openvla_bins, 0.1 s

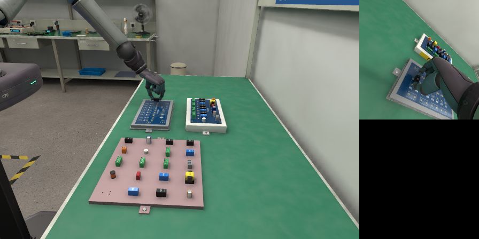R -105 -99 1055, -1 89 45, 100 3 -5, 10, tips 15 30 124, 15 64 125, 7 45 63, -10 42 56, -22 42 51. Base. Camera 422, 2 -89 -45

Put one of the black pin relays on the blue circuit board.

127 129 129 128 128 128 0 128 128 128 128 128 128 128 128 128 128 128 128 128 128 128 128 128 128
